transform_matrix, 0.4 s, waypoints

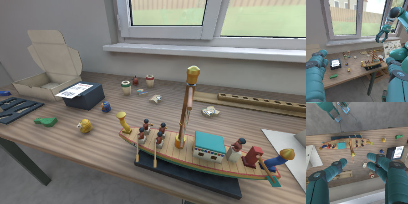R 299 -125 357, 19 8 -98, 59 78 18, 44, tips 0 -31 146, 12 30 147, -12 30 147. L 278 354 433, 50 -86 -11, -86 -51 -1, 126, tips 0 75 145, 12 -74 147, -12 -74 147. Base. Head -20 33. Camera 192 -30 293, 79 -29 -55, -34 -94 0
right matrix: -0.781 0.593 0.194 0.299 0.616 0.784 0.083 -0.125 -0.103 0.185 -0.977 0.357; gripper: 0.044; thumb: 0.000 -0.031 0.146; index: 0.012 0.030 0.147; middle: -0.012 0.030 0.147
left matrix: 0.053 -0.862 0.505 0.278 -0.100 -0.508 -0.856 0.354 0.994 -0.005 -0.113 0.433; gripper: 0.126; thumb: 0.000 0.075 0.145; index: 0.012 -0.074 0.147; middle: -0.012 -0.074 0.147
base: 0.000 0.000 0.000
head: -0.349 0.577

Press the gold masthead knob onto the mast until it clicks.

done
